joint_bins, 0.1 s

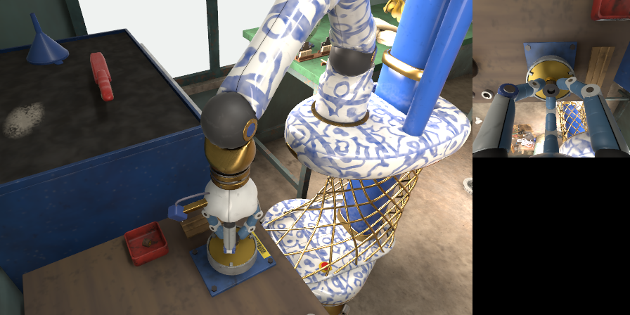R joints -37 40 -5 83 4 58 145, 504 296 871, -1 -1 -100, -41 -91 1, 23, tips 0 -20 146, 16 9 147, -18 9 146. Torso joints 470. Camera 634 645 1366, -29 -71 -64, -93 37 0

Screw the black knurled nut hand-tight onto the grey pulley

125 128 123 128 132 128 148 14 128 125 129 131 130 130 125 130 130 128
